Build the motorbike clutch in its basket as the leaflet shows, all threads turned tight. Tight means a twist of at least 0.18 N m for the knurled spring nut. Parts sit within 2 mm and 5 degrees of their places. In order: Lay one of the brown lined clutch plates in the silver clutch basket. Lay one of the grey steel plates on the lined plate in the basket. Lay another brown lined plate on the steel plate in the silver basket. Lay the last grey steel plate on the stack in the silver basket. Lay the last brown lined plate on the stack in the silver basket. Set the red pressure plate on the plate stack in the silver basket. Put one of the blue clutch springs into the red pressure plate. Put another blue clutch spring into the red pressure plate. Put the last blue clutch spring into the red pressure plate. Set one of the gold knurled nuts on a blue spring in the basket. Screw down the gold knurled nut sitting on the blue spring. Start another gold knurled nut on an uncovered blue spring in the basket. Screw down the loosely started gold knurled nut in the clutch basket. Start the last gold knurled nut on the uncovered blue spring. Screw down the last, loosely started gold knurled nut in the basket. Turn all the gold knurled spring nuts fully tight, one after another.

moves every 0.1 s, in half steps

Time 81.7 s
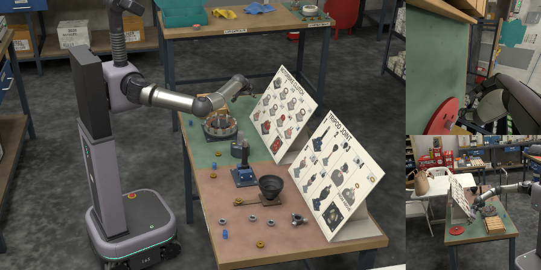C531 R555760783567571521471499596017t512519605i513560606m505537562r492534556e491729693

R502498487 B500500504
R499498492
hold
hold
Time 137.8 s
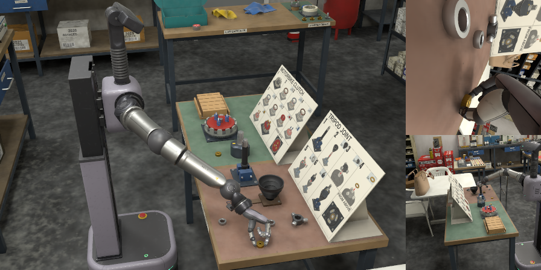C531 R540774536500572430600500500011t513522604i513554605m505537561r492534555e457712599

Rt501506499i501494499r500500497
Rm500500497
Rr500500498
Rm500500497r500501498
hold
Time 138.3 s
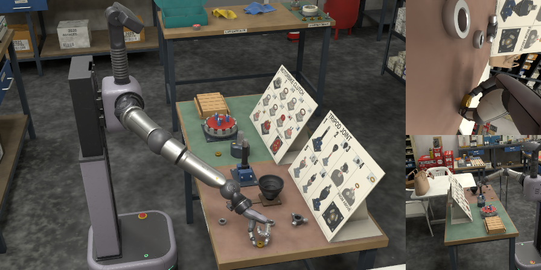C531 R540774536500572430600500500012t513522605i513554606m505537557r492534551e457712599

R499494503
R499478503
R498454507
R494426521500492500500
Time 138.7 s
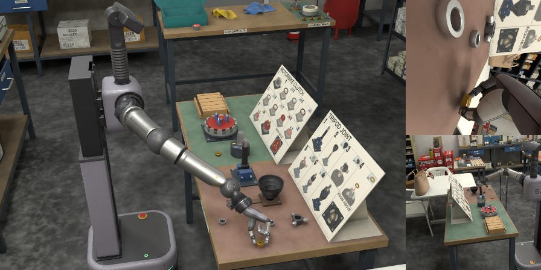C531 R541772536500572430600500500012t513522605i513554606m505537556r492535550e456712599

R490406541500484500500
R488392561500476500500
R490384573500472500500t500507498i501494498r500501499
R492376578499468498500t500509498i501492497m500500499e440566478
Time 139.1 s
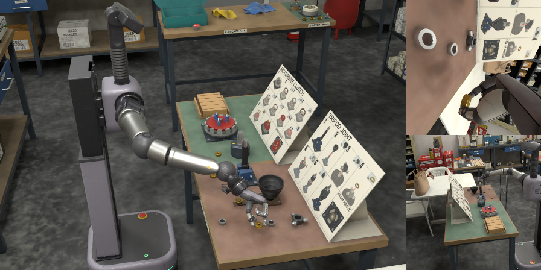C531 R539756544507572431599501510012t513522605i513554606m505537556r492535550e443714593

R490372579499468498500t500510498i501491497m500500498r500501498
R486374578499468498500t500511497i501490497e474528492
R484382581500470500500t501512497i501489497m500501498r500501498e484510497
R483398590500470500500t501513496i501488496e486502496
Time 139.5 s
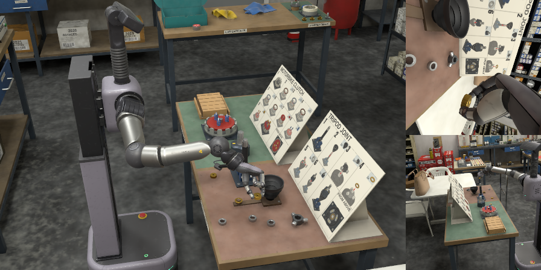C531 R538736557519572433596500528011t512522604i513554605m505537554r492536548e437721591

R484414600500470500500i502487496
R484436611500468500500t501513497
R482454619500468500500
R481472628500468500500
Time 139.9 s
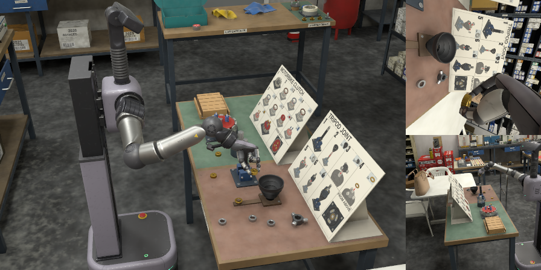C531 R536724574531572438590500544011t512523604i513554605m505538553r492536547e436722591

R480486637500470500500
R481496641500470500500
R482498643500468500500
R480500643501468502500
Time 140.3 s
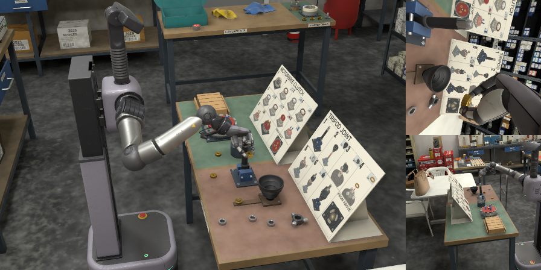C531 R534723596541571444581500559011t512523604i513554605m505538553r492536547e434724591

R480500643501468502500
R480500643500468500500
R482498643500468500500
R482498643500468500500
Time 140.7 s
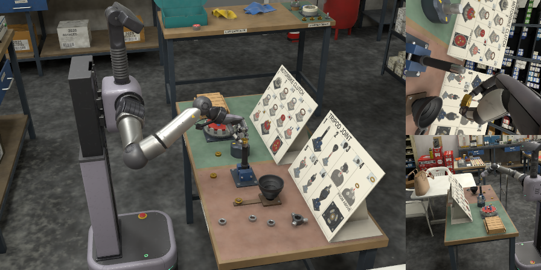C531 R531723620551571452569500572011t512523604i513554605m505538553r492536547e436721591

R480500643500468500500
R480500643503468501500t501511497i501489497
R479500642503468501500t502512497i502488497
R481500641501468502500t502513496i502487496
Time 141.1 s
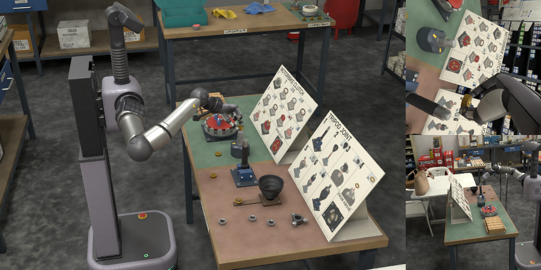C531 R529723640557572460557500582011t512523604i513554605m505538553r492536547e440714592

R482500643500468500500
R482500643500468500500t500511497i501489497
R482500643500468500500t501512497i502488496e555428539
R481502641500468500500t501513497i502487496e557428546
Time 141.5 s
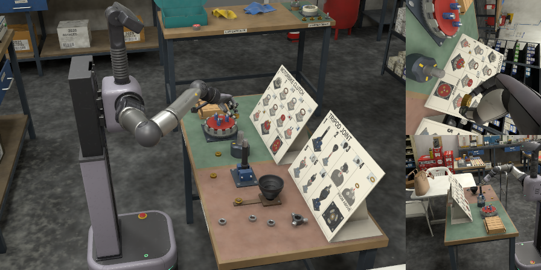C531 R526723666564572472540501592011t513523604i513554605m505538553r492536547e448701597

R481506641502468499500e558430555
R482516637502468499500
R482528632502468499500
R482542626500468500500
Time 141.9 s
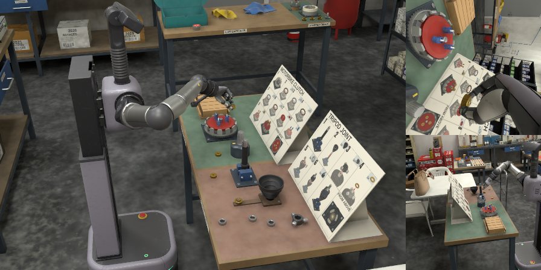C531 R523725689568572484523500597011t513522605i513554605m505538553r492536547e458690606

R484558619500468500500
R485572614500468500500
R484584611500468500500
R485590608500468500500
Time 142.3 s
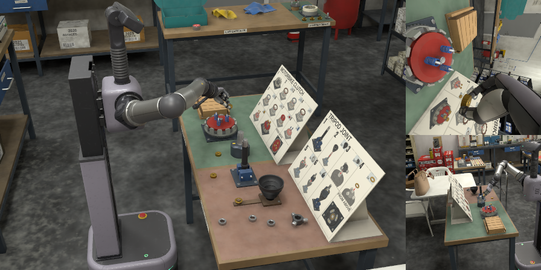C531 R521736708570572496506501600011t513522605i513554605m505538553r492536547e469686618

R485588602503470501500
R488566573503478501500
hold
Rt500511497i501490497
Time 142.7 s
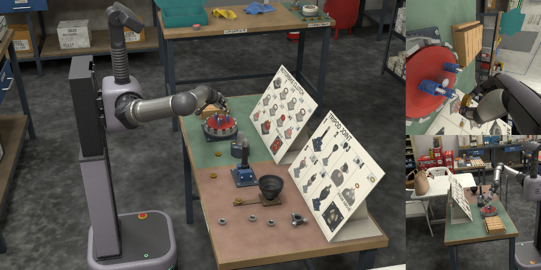C531 R520747721569572505492500600011t513522605i513554605m505538553r492536547e478690627

Rt500507498i501493498
Rt500506499i501495499m500499501
Rr500499501
R499504503499500498500m500499502
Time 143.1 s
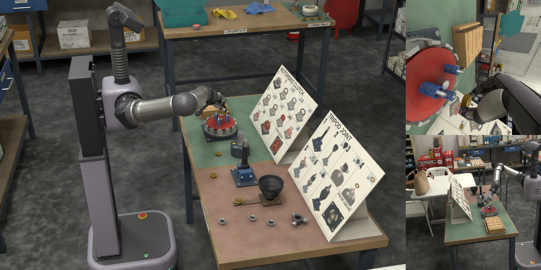C531 R520748722569572506491500600012t513522605i513555606m505537554r492536547e478691627

R497514503501500497500r500499502
R497522503
R499528503
R499522503499500498500
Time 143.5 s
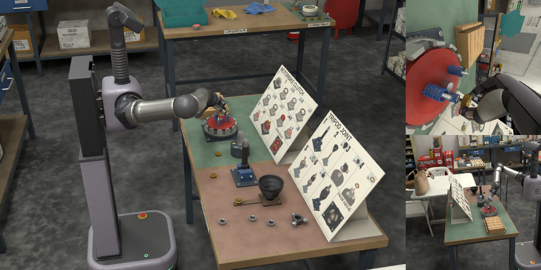C531 R519751722570571507491499600011t513522605i513555606m505537555r492535549e479694627

R499514503
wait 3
Rt501505499i500495499
Rt500502500i500498500
Rt500499500i500501500
Rt500498500i500502500
